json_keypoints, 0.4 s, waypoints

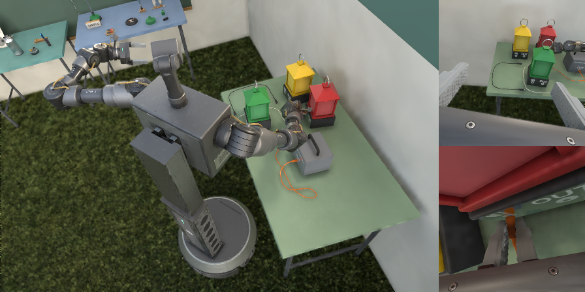R 739 -220 44, 68 -14 -72, -64 -58 -50, 11. L 313 507 516, 72 -63 -29, -68 -72 -13, 110. Base. Camera -422 -636 1374, 42 43 -80, 58 -81 -13
{"right": {"points": [656.6, -203.1, 130.3, 748.6, -210.5, 52.1, 728.6, -228.8, 36.5]}, "left": {"points": [226.7, 582.0, 550.8, 269.1, 459.7, 507.4, 357.5, 553.4, 524.7]}, "base": [0.0, 0.0, 0.000]}

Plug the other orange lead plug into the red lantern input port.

{"right": {"points": [651.1, -213.7, 117.8, 750.1, -220.4, 49.6, 738.5, -230.2, 36.6]}, "left": {"points": [227.4, 580.0, 551.1, 269.8, 457.7, 507.6, 358.3, 551.4, 524.9]}, "base": [1.0, 0.0, 0.000]}
